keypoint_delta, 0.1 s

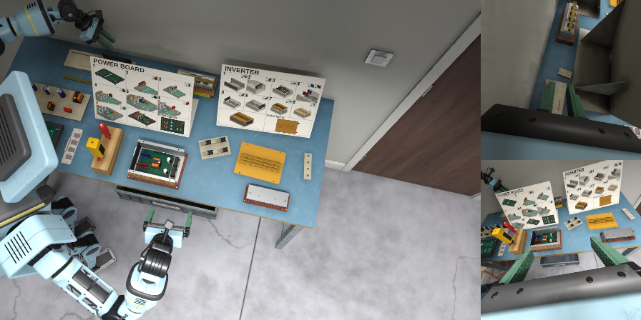R -140 1361 307, 10 57 81, 99 -1 -12, 110. L -447 1529 1062, 59 80 -12, -20 0 -98, 22. Base. Camera 1738, 6 94 34, 100 -6 0

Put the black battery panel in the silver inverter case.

R500500500 L496548516501500500501500500 B500500500
